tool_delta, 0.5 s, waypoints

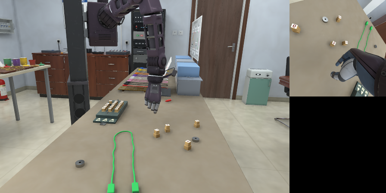R 50 291 812, -2 89 46, -9 45 -89, 11, tips 13 22 104, 12 56 105, 6 36 63, -8 34 56, -18 32 50. Base. Camera 359, 0 28 96, 100 -1 0

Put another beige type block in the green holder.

R550570472445499464499t500499500i500500500m500500500r500500500l500500499 B500500500
